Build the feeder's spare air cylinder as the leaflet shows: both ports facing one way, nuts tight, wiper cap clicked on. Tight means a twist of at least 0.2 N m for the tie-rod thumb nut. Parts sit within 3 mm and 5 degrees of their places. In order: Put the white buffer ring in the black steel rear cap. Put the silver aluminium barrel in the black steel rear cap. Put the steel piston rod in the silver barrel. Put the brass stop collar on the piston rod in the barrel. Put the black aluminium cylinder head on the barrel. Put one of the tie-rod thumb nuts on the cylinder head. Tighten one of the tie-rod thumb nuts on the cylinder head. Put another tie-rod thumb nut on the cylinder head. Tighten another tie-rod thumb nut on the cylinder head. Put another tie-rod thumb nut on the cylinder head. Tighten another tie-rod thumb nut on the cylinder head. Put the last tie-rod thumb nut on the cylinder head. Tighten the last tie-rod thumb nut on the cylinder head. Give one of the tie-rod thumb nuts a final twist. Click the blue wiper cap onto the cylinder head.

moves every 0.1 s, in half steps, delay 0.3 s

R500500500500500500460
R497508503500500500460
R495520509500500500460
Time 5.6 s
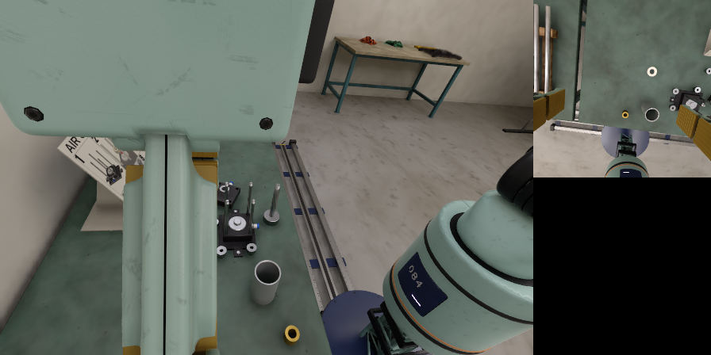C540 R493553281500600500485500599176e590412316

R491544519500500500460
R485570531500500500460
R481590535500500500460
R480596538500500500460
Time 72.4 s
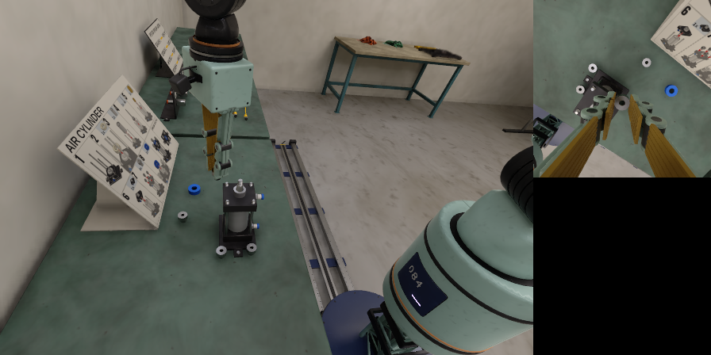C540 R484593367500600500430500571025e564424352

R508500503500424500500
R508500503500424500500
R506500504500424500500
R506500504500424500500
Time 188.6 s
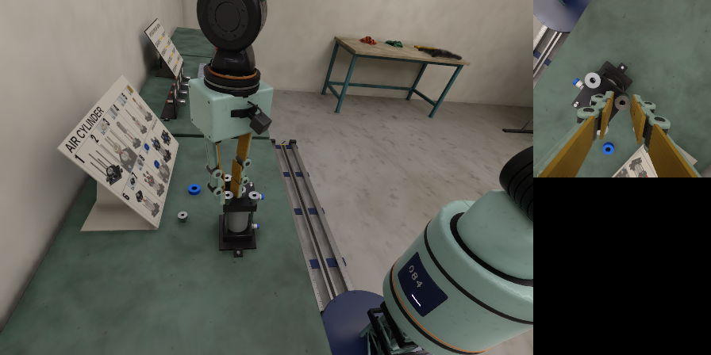C540 R491600353500600500432500426032e565423345

R500500500
hold
hold
hold
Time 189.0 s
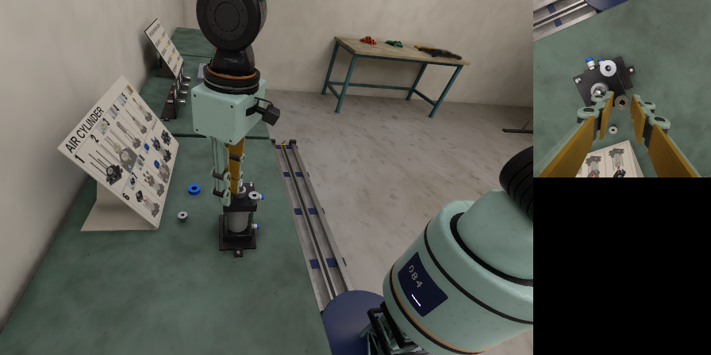C540 R491600353500600500466500406025e565423345

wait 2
R500500500500534500500
R500500500500568500500
R500500500500580500500
R500500500500580500500
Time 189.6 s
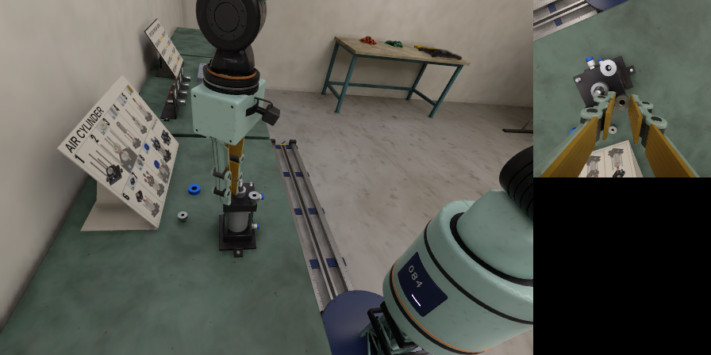C540 R491600353500600500463500407025e565423345

R500500500500580500500
R500500500500580500500
R500500500500580500500
R500500500500580500500
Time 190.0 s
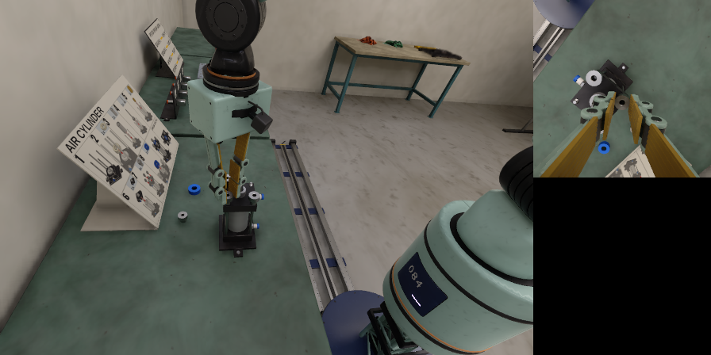C540 R491600353500600500417500445025e565423345

R500500500500580500500
R500500500500580500500
R500500500500580500500
R500500500500582500500
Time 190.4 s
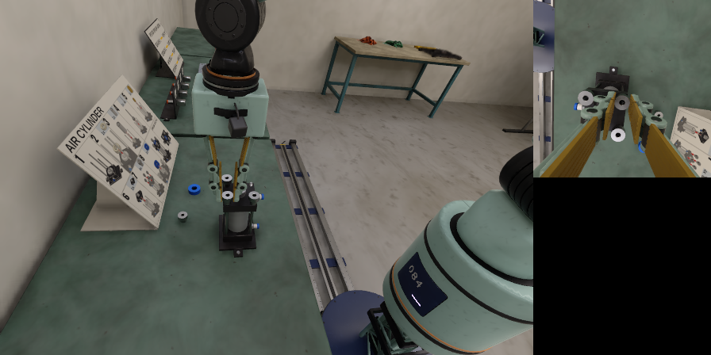C540 R491600353500600500400500502025e565423346

R500500500500582500500
R500500500500580500500
R500500500500580500500
R500500500500580500500
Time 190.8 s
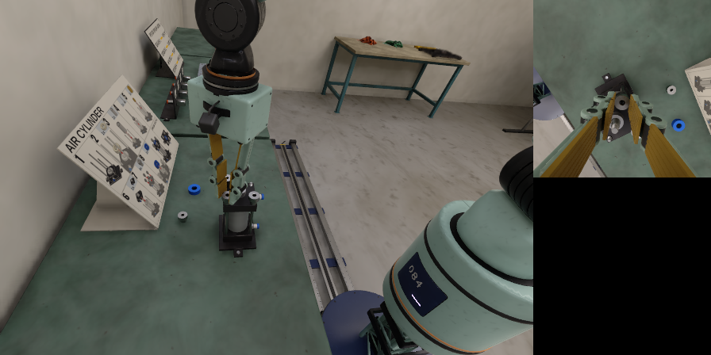C540 R491600353500600500420500559025e564423346

R500500500500580500500
R498500501500580500500
R498500501500580500500
R498500501500580500500
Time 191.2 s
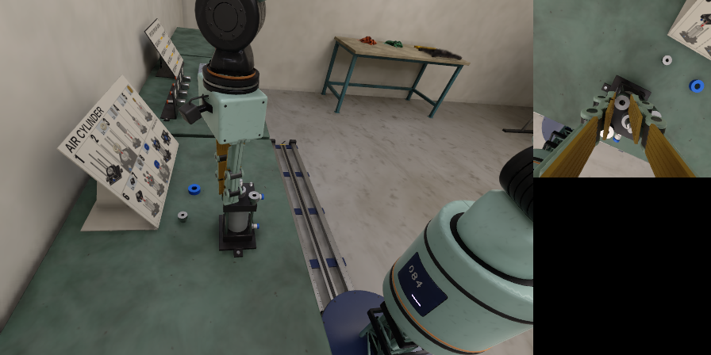C540 R491600353500600500468500595025e564423346

R498500501500580500500
R498500501500580500500
R498500501500580500500
R498500501500580500500
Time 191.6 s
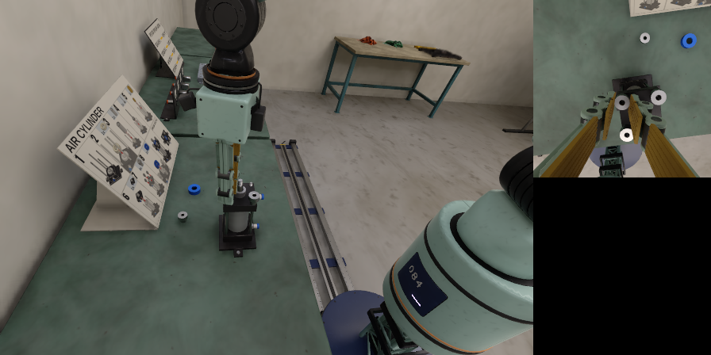C540 R491600353500600500528500596025e564423346

R498500501500580500500
R498500501500580500500
R498500501500580500500
R498500501500580500500
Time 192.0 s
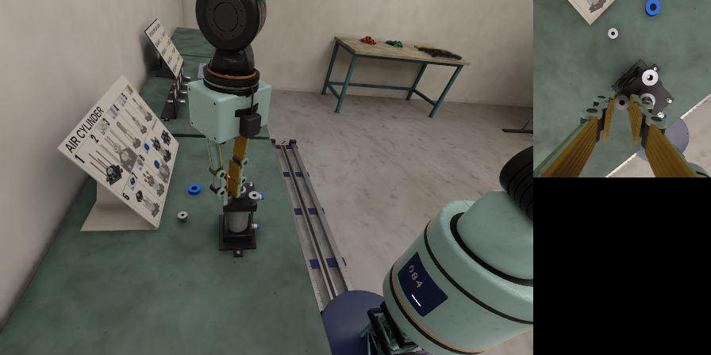C540 R491600353500600499578500563025e565423346

R498500501500580500500
R498500501500582500500
R500500500500580500500
R500500500500580500500
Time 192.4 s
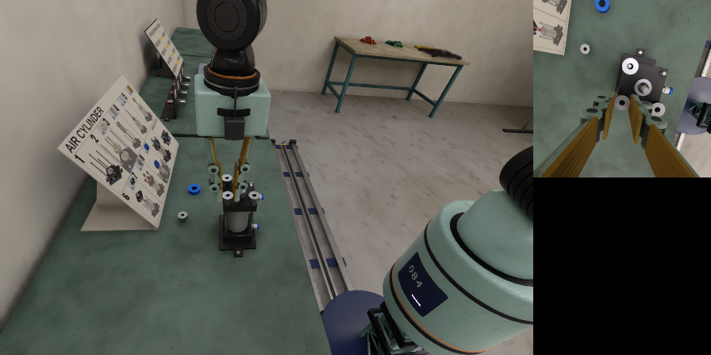C540 R491600353500600499600500499025e565423346

R501500502500580500500
R501500502500580500500
R500500500500576500510
R500498500500550500507
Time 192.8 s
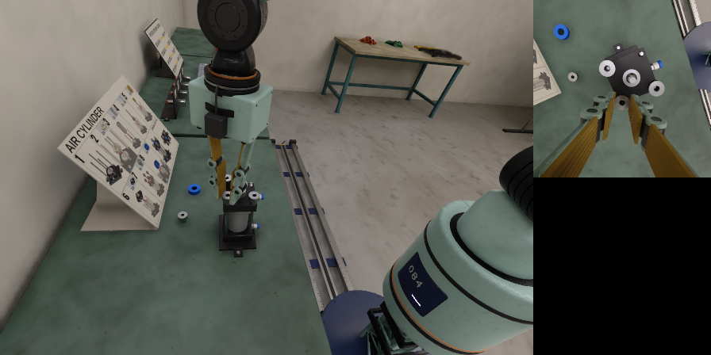C540 R491600353499600500586500448025e565423346

R500498500500520500500
R500500500
R500502500500494500500
R500500500500468500500
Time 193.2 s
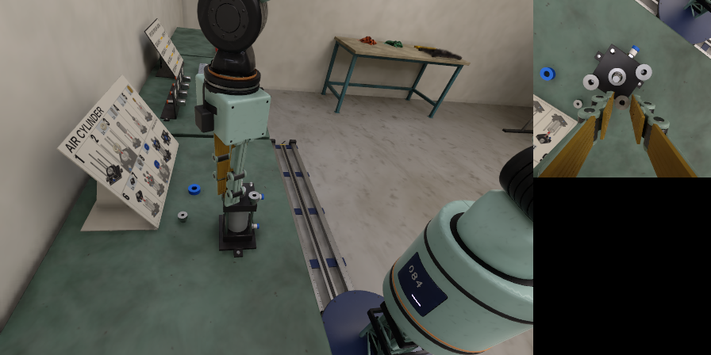C540 R491600353499600500554500416033e565423346

R500500500500438500500
R500500500500422500500
R500500500500418500500
R500500500500420500500
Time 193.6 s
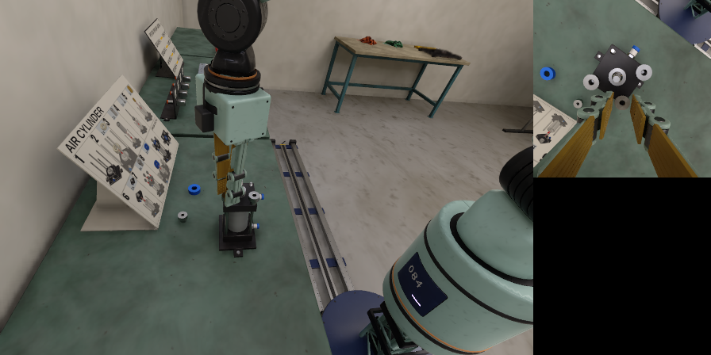C540 R491600353499600500567500426032e565423346

R500500500500420500500
R500500500500420500500
R500500500500420500500
R500500500502420499500
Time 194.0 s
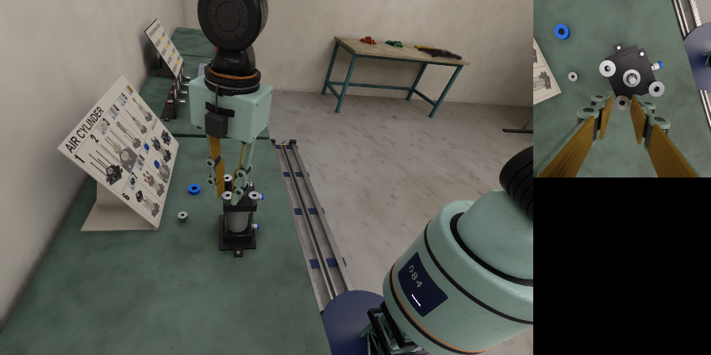C540 R491600353500600499599500485032e565423346

R500500500502418499500
R500500500500420500500
R500500500500420500500
R500500500500420500500
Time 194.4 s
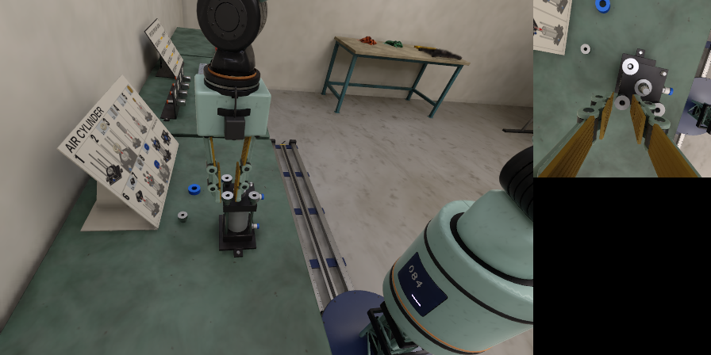C540 R491600353500600500593500537032e565423346

R500500500500420500500
R499500503500420500500
R500500500500420500500
R500500500500420500500
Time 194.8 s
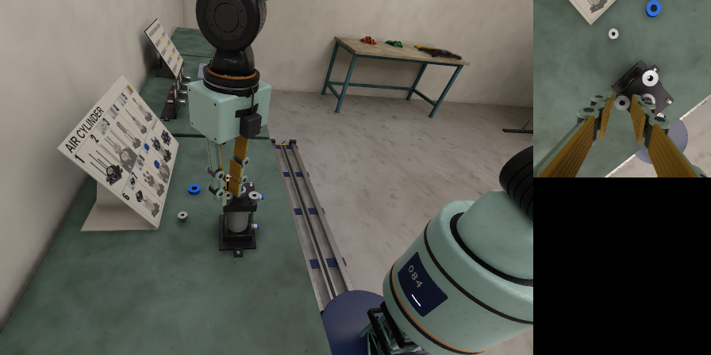C540 R491600353500600500555500584032e565423346

R500500500500420500500
R500500500500420500500
R500500500500420500500
R500500500500420500500
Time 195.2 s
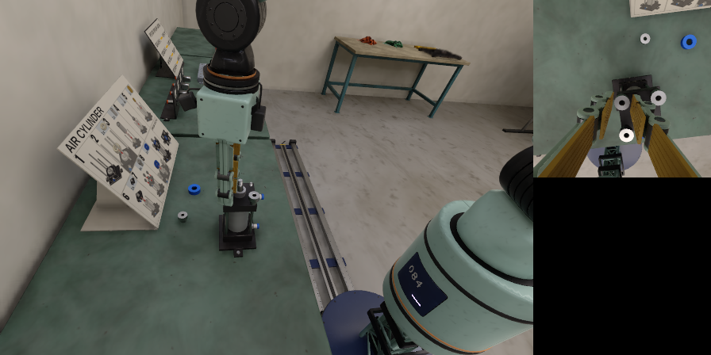C540 R491600353500600500497500600032e564423346

R500500500500420500500
R500500500500420500500
R500500500500420500500
R500500500500420500500
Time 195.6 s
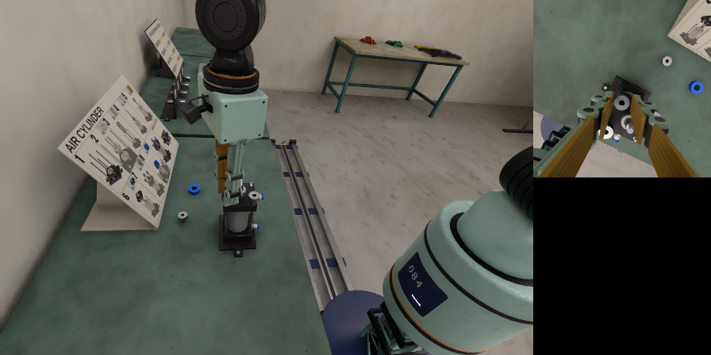C540 R491600354500600500440500580032e564423346

R500500500500420500500
R500500500500420500500
R500500500500420500500
R500500500500420500500
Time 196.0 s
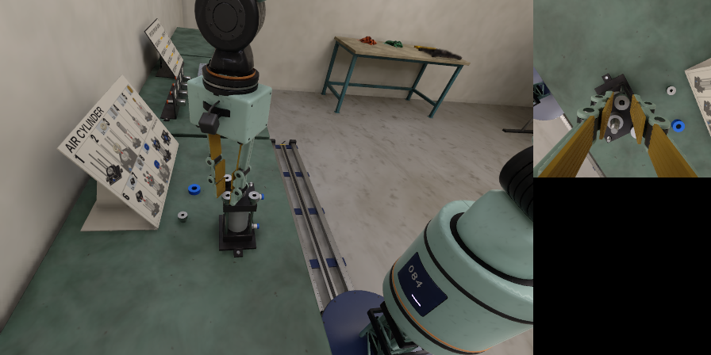C540 R491600354500600500405500531032e564423346

R500500500500420500500
R500500500500420500500
R502500499500418500500
R500500500500420500500
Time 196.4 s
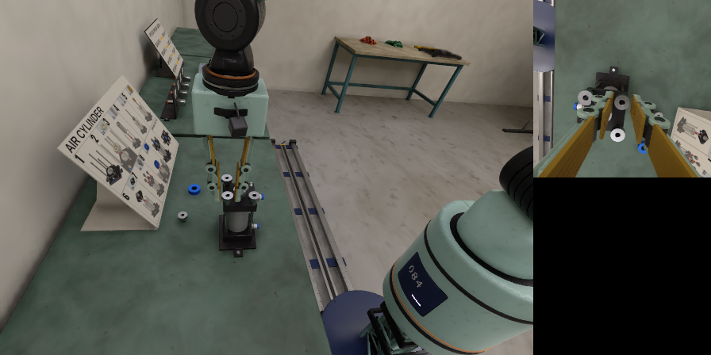C540 R491600354500600500404500471032e564423346

R500500500500420500500
R500500500500422500484
R500500500500446500500
hold
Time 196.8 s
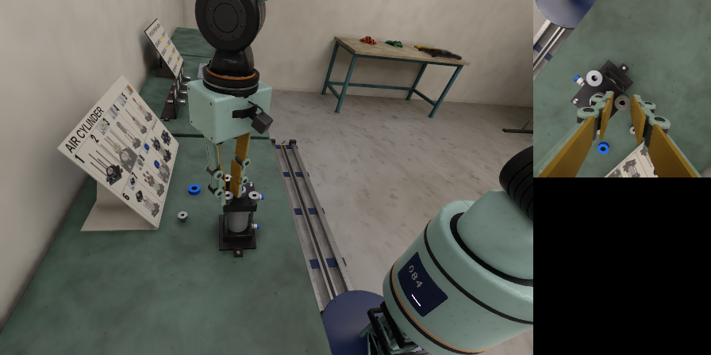C540 R491600353500600500438500422032e564423345

hold
hold
hold
hold
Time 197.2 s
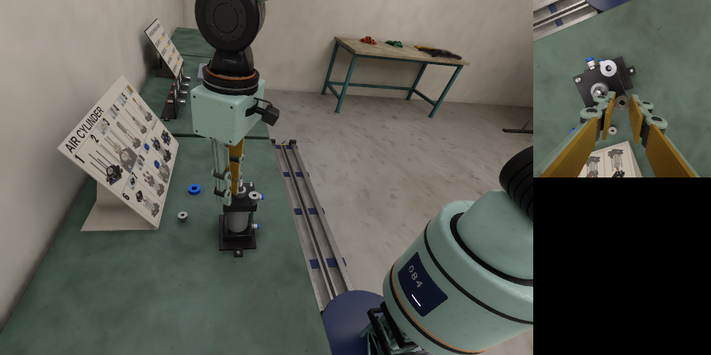C540 R491600353500600500466501406025e564423345

hold
R500500500500534500500
R500500500500568500500
R500500500501582502500
R500500500501582502500
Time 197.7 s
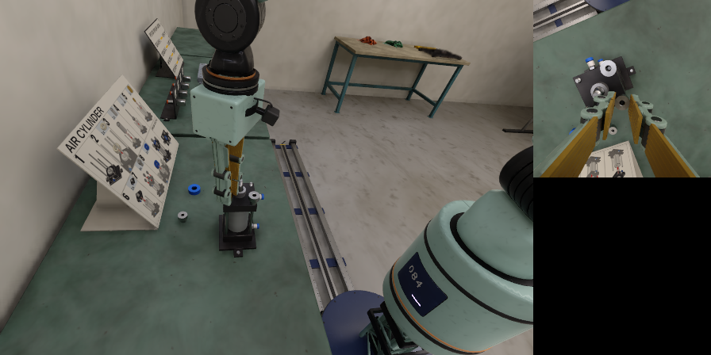C540 R491600353500600500456501410025e564423345

R500500500500582500500
R498500501497582499500
R500500500498582501500
R500500500501582502500
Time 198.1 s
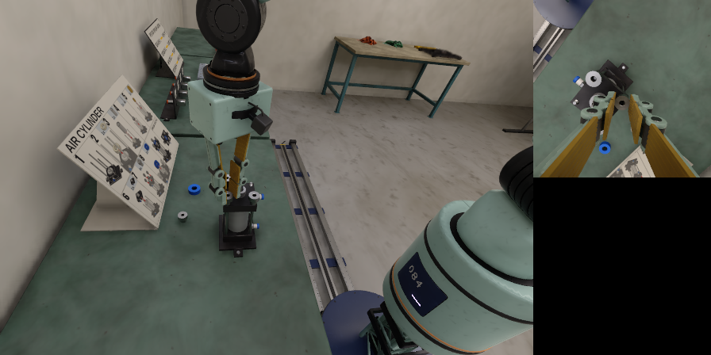C540 R491600353500600501416500446025e564423345

R500500500503582501500
R500500500500582500500
R500500500498582501500
R500500500498582501500
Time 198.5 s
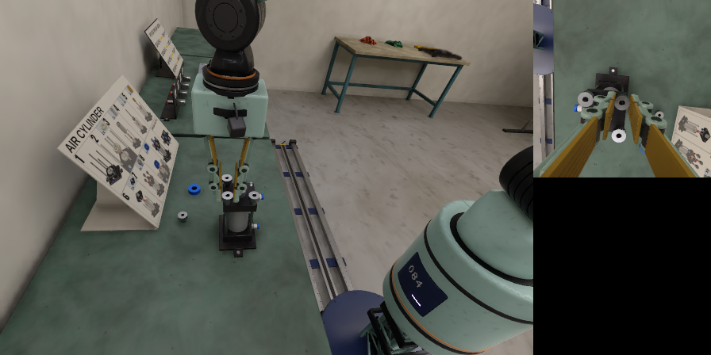C540 R491600353500600501400500505025e564423345

R500500500500582500500
R500500500500582500500
R500500500500582500500
R500500500500582500500
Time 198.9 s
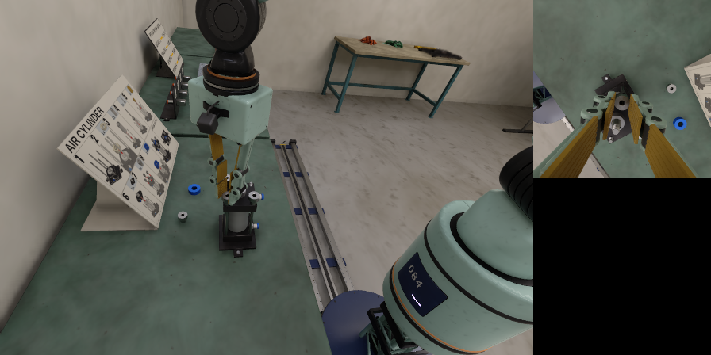C540 R491600353500600500422500562025e564423346

R500500500500584500500
R500500500500584500500
R500500500500582500500
R500500500500582500500
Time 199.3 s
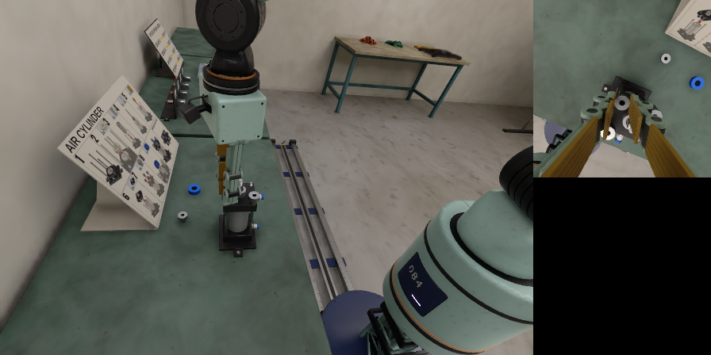C540 R491600353500600500473500596025e564423346

R500500500500582500500
R500500500500582500500
R500500500500582500500
R500500500500582500500
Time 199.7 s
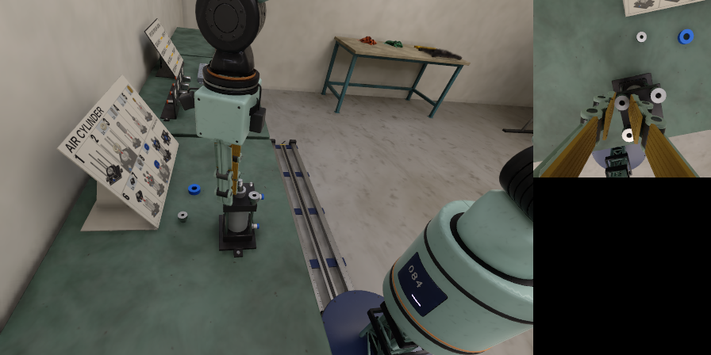C540 R491600353500600500535500594025e564423346

R500500500500582500500
R500500500500580500500
R500500500500570500500
R500500500500560500500
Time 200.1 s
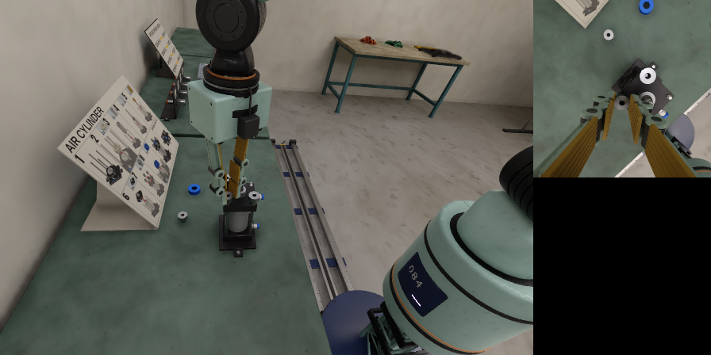C540 R491600353500600500583500556025e564423346

R500500500500556500500
R500500500500556500500
R500500500500558500500
R500500500500556500500
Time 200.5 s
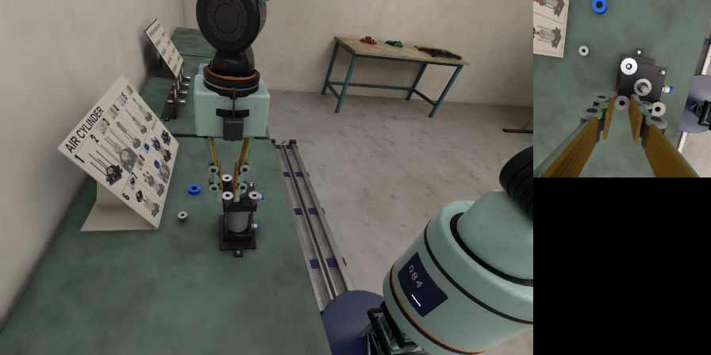C540 R491600353500600500600500509025e564423346

R500500500500556500500
R500500500500558500500
R500500500500558500500
R500500500500556500500
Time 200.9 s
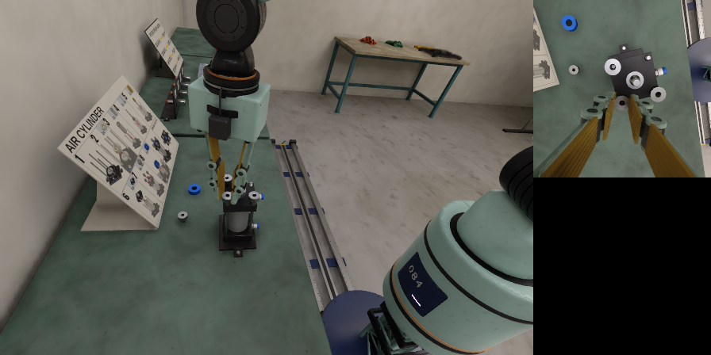C540 R491600353500600500595500468024e564423346

R500500500500552500500
R500498500500548500500
R500498500500536500500
R500498500500524500500
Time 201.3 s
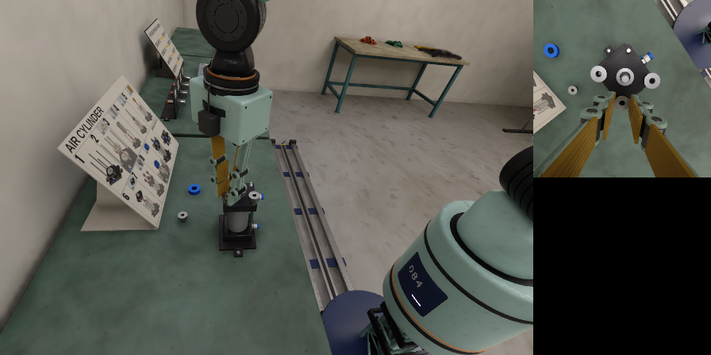C540 R491600353500600500574500432025e564423346

R500498500500514500500
hold
hold
hold
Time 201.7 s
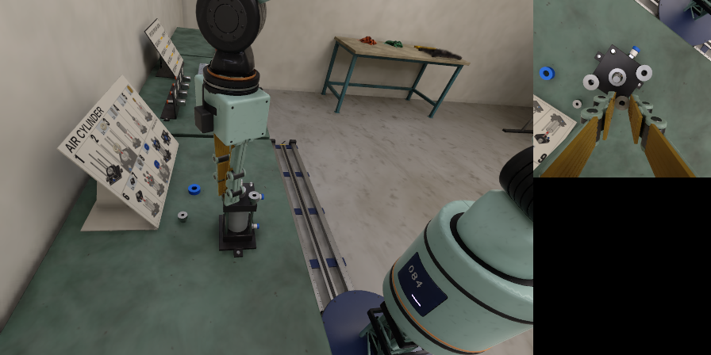C540 R491600353500600500556500417024e564423346

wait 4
R500498500500502500510
R500498500500502500509
hold
R500498500
hold
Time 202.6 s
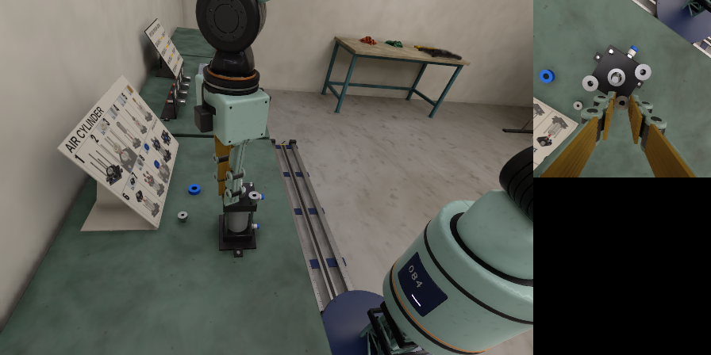C540 R491600353500600500555500417025e564423346

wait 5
R500502500
hold
hold
hold
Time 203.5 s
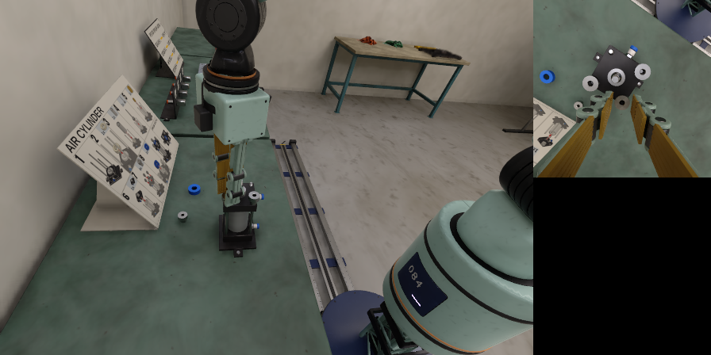C540 R491600353500600500555500416033e564423346

R500484500
R498468501501498502500
R491456504500486500500
R480458509500470500500
R458470519499448498500
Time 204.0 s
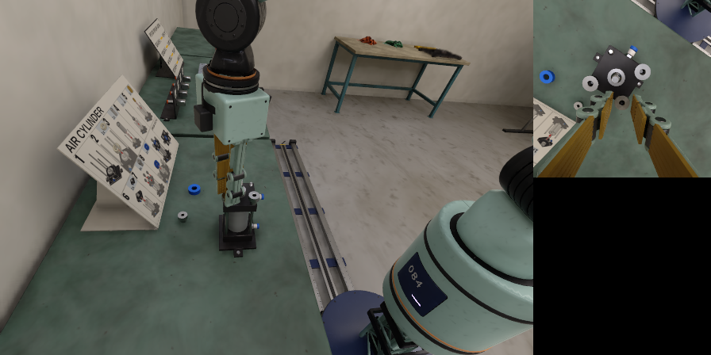C540 R491598353500600500555500416033e567422345

R445482525500432500511
R436500529500426500500
R443508528500424500500
R444516526501424502500
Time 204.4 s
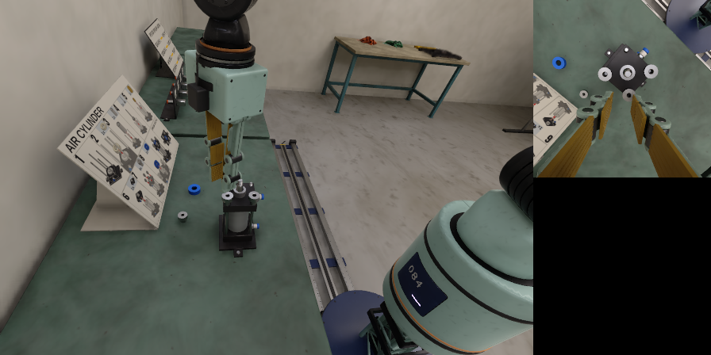C540 R485590356499600500576500436033e567422347

R447526524501424502500
R453534521501424502500
R459542521501426502500
R465548516502426504500
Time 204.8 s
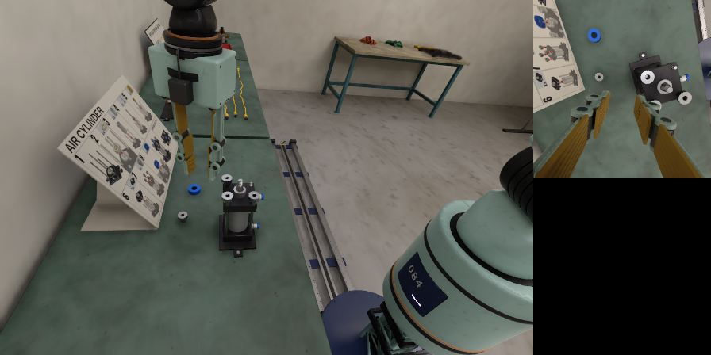C540 R472592362501600499599499487044e557429350

R471552513502424504500
R476560511502424504500
R478564510500426504500
R484566507499426503500
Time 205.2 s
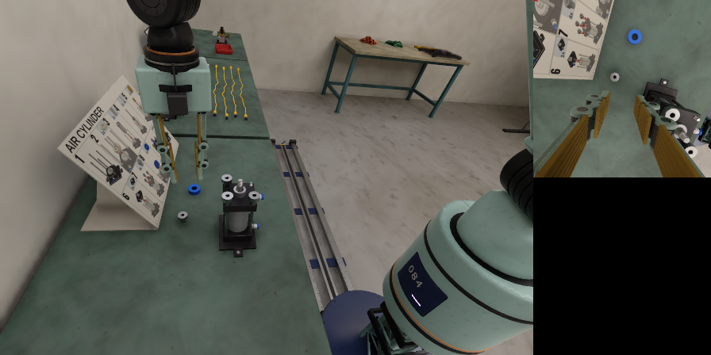C540 R464601366501600499590499543044e546437353

R487570506501426502500
R491574504502428504500
R495574502500434504500
R498558501499452503500
